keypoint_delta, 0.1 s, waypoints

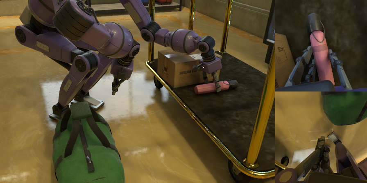R -115 568 1105, -32 90 28, -95 -31 -8, 0. L 410 645 1262, 30 95 3, 28 -6 -96, 50. Camera 878, 0 47 88, 100 1 0

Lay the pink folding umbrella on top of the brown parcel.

R501500500504502501495499500 L499475501495500511504499485
